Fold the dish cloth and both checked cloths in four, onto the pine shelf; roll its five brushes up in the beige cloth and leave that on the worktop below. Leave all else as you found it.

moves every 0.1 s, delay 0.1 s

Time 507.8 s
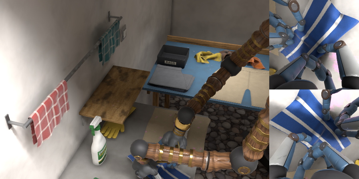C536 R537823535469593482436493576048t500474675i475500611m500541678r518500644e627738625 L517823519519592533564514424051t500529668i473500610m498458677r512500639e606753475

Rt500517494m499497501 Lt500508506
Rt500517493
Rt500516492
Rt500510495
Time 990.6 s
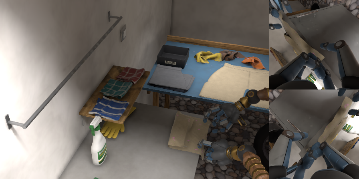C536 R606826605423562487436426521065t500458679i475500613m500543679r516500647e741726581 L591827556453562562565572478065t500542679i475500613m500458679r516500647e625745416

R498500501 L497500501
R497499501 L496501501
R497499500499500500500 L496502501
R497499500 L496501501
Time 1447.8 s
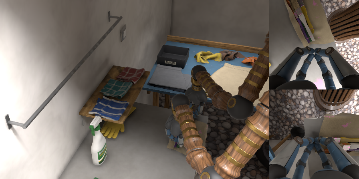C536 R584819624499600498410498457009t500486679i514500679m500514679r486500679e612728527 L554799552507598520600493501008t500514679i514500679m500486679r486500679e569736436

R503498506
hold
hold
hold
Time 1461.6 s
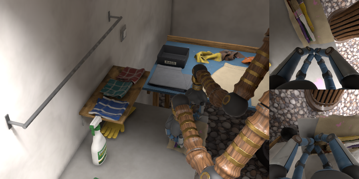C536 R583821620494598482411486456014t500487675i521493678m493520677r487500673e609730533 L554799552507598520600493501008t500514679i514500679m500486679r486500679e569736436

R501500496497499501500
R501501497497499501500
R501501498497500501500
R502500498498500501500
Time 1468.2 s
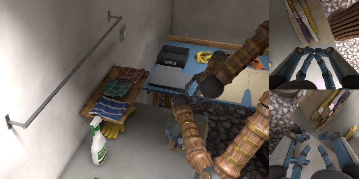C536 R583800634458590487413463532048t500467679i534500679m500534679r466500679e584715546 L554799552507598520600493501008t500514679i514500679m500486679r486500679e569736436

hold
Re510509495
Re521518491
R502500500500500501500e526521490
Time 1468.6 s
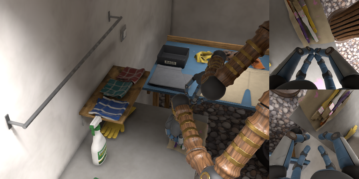C536 R583800634458590487412464532048t500467679i534500679m500534679r466500679e586716545 L554799552507598520600493501008t500514679i514500679m500486679r486500679e569736436

Re527521491
R501500500e527521493
Re528520494
Re528519495
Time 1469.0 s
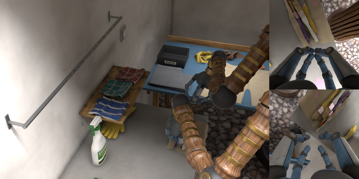C536 R583800634458590487413463532048t500467679i534500679m500534679r466500679e598726541 L554799552507598520600493501008t500514679i514500679m500486679r486500679e569736436

Re528518497
Re529518498
R502499500e529517499
Re528516501
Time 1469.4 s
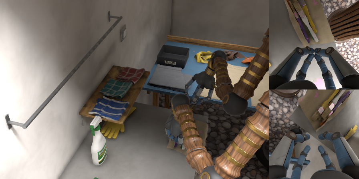C536 R583800634458590487413463532048t500467679i534500679m500534679r466500679e610734539 L554799552507598520600493501008t500514679i514500679m500486679r486500679e569736436

Re528515502
Re528514503
Re528514504
Re528513506
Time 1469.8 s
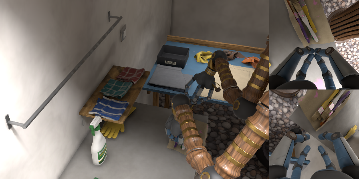C536 R583800634458590487413463532048t500467679i534500679m500534679r466500679e623740540 L554799552507598520600493501008t500514679i514500679m500486679r486500679e569736436

Re527512506
Re526511507
Re525510508
Re524509509
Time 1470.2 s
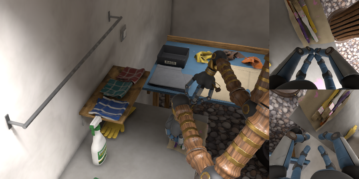C536 R583800634458590487413463532048t500467679i534500679m500534679r466500679e635745542 L554799552507598520600493501008t500514679i514500679m500486679r486500679e569736436

Re523508509
Re522507509
R501499500e522507510
R500499500e520506510
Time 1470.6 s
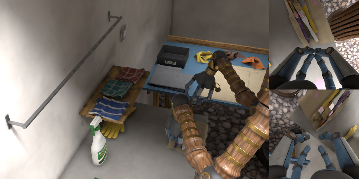C536 R583800634457590487413463532048t500467679i534500679m500534679r466500679e645749545 L554799552507598520600493501008t500514679i514500679m500486679r486500679e569736436

Re514504508
hold
hold
hold
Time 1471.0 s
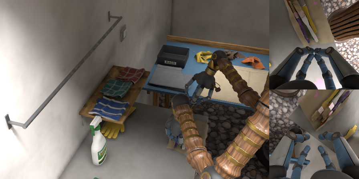C536 R583800634457589487413463532048t500467679i534500679m500534679r466500679e652750547 L554799552507598520600493501008t500514679i514500679m500486679r486500679e569736436

L501500498501502502500t500504500i504500500m500496500r496500500
L501501497502504505500t500510500i510500500m500490500r491500500
L500501496502504506500t500515500i515500500m500485500r485500500
L500502495503505507500t500517500i518500500m500482500r482500500
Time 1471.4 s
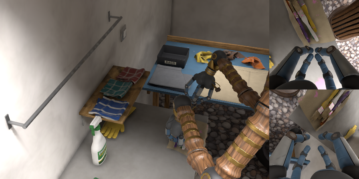C536 R583800634457589487413463532048t500467679i534500679m500534679r466500679e651750547 L554800551503598521600498497019t500520679i519500679m500482678r481500678e569735434

L499503495504506509500t500517500i519500500m500481500r481500500
L499504495504506510500
L499504496504506510500m500492501r492500501
L499505496504507510500
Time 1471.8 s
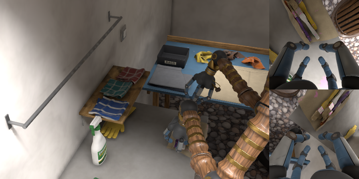C536 R583800634457589487413463532048t500467679i534500679m500534679r466500679e651750547 L552801549492596527599512489057t500539679i538500678m500462678r462500678e570733428

L500505498504507511500
L499506499504507512500
L499507499504507512500
L499507499503507511500
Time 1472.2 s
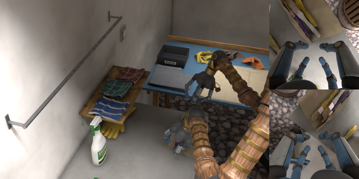C536 R583800634457589487413463532048t500467679i534500679m500534679r466500679e651750547 L551804549479591535593529480060t500539679i540500679m500460679r460500679e570731422

L499507500503506511500
L499507500503506510500
L499506500502506509500
L498506500502505509500e499498496
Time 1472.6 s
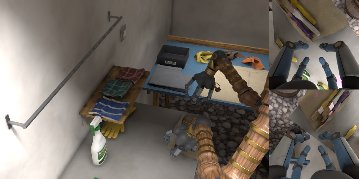C536 R583800634457589487413463532048t500467679i534500679m500534679r466500679e651750548 L550807549469586540586543473060t500539679i540500679m500460679r460500679e571729418

L498506500502504508500
L499504500502503505500
L500502500501501503500
hold
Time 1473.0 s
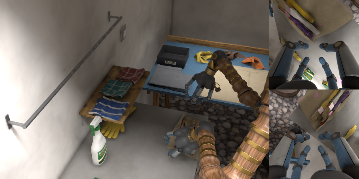C536 R583800634457589487413463532048t500467679i534500679m500534679r466500679e651751548 L548809549463581545579554469060t500539679i540500679m500460679r460500679e571729416

hold
hold
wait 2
R499498501
R497497502500501501500
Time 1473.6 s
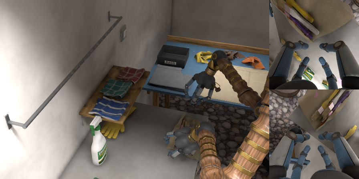C536 R583800634457589487413463532048t500467679i534500679m500534679r466500679e651751548 L548810549462581545578554469060t500539679i540500679m500460679r460500679e571729416

R496496503
R494495504500501501500
R492494505500501502500e495501507
R491493506499501503500e493501507
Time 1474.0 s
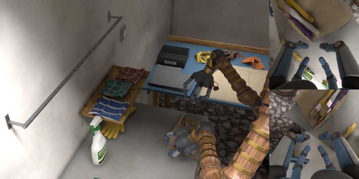C536 R580798636456589488414462533048t500467679i534500679m500534679r466500679e651751549 L548810549462581545578554469060t500539679i540500679m500460679r460500679e571729416

R490492507e494501509
R489492508500501502500e495501510
R488491509500502503500e495502511
R488490509499502503500e495502512
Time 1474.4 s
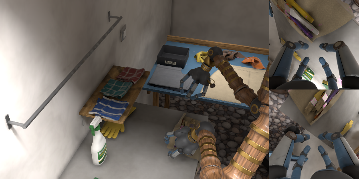C536 R575794639453587488415459535048t500467679i534500679m500534679r466500679e648751553 L548810549462581545578554469060t500539679i540500679m500460679r460500679e571729416

R487489509499502503500e495502513
R487488510500502503500e495502514
R488488511500502503500e496502515
R489488511499502503500e497502516
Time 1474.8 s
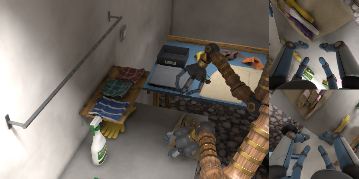C536 R569789643450586488418457538048t500467679i534500679m500534679r466500679e646752559 L548810549462581545578554469060t500539679i540500679m500460679r460500679e571729416

R489489510e497502516
R490490510499501502500e498502516
R492491510499502502500e499501516
R493491509498502502500e501501516
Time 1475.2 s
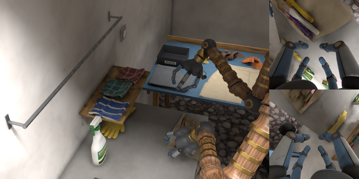C536 R564785648448584488420456540048t500467679i534500679m500534679r466500679e645753566 L548810549462581545578554469060t500539679i540500679m500460679r460500679e571729416

R495492508498502501500e502502516
R496494507e503502516
R497496506498501500500e505502515
R499497505498502500500e506501515
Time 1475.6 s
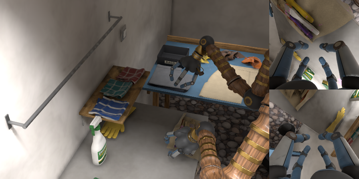C536 R561782652447584487421456543048t500467679i534500679m500534679r466500679e647754574 L548810549462581545578554469060t500539679i540500679m500460679r460500679e571729416

R501499505499502500500e507501514
R501500504499500499500e508501514
R502501504e509501514
R504503503500500499500e511501512
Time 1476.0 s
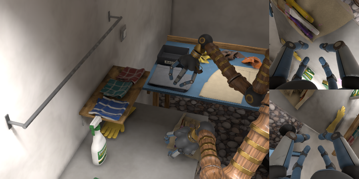C536 R560782654448584485421459545048t500467679i534500679m500534679r466500679e650755580 L548810549462581545578554469060t500539679i540500679m500460679r460500679e571729416

R504505502501499499500e511501510
R504505501502498499500e511500509
R504506501503497499500e511500507
R504507500504496499500
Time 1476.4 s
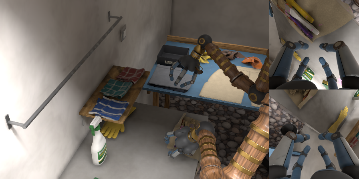C536 R561784655451586486419460543048t500467679i534500679m500534679r466500679e656755585 L548810549462581545578554469060t500539679i540500679m500460679r460500679e571729416

R504508499504496499500
R504508497504496499500e512500503
R505509496504496499500e511500502
R506510496504496499500e510501500
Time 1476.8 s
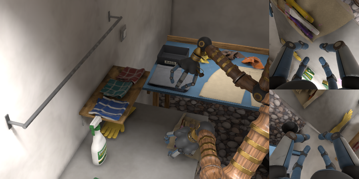C536 R563788655453588488415460535048t500467679i534500679m500534679r466500679e661755588 L548810549462581545578554469060t500539679i540500679m500460679r460500679e571729416

R505510494503496499500e509501500
R506509494502497499500e509500499
R505509493502497499500e508499498
R505509493501497499500e507500498
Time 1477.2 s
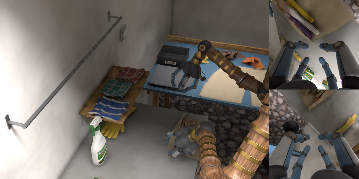C536 R565793653455589489413460529048t500467679i534500679m500534679r466500679e667755588 L548810549462581545578554469060t500539679i540500679m500460679r460500679e571729416

R505508493501497499500e506500498
R505507493501497499500e505500498
R504506493501498500500e504500498
R504506494501498500500
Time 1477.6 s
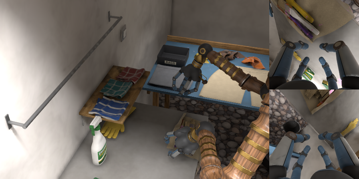C536 R567797650457590489411461524048t500467679i534500679m500534679r466500679e671755587 L548810549462581545578554469060t500539679i540500679m500460679r460500679e571729416

R503504495
R502503496500499500500
R502502497
R502501498
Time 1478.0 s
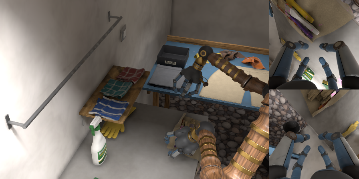C536 R567799648457590489411460522048t500467679i534500679m500534679r466500679e674755587 L548810549462581545578554469060t500539679i540500679m500460679r460500679e571729416

hold
hold
R504501496t500497500i502500500m500502500r497500500
R507503491500500502500t500494500i506500500m500506500r494500500
